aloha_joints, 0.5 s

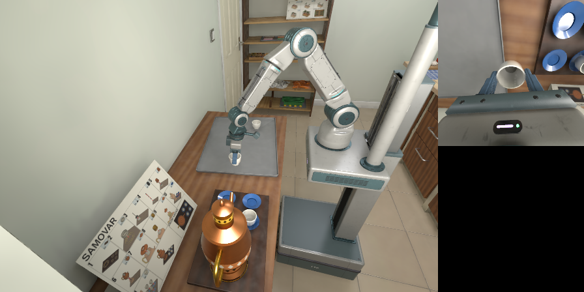R joints -15 31 13 112 -15 33 29, 506 203 148, 10 1 -100, -16 99 0, 58. Torso joints 564. Camera 304 965 827, 27 -75 -61, -96 -28 -8
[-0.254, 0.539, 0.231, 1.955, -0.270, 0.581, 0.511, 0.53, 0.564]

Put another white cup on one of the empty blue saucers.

[-0.460, 0.705, 0.245, 1.711, -0.311, 0.663, 0.573, 0.44, 0.564]
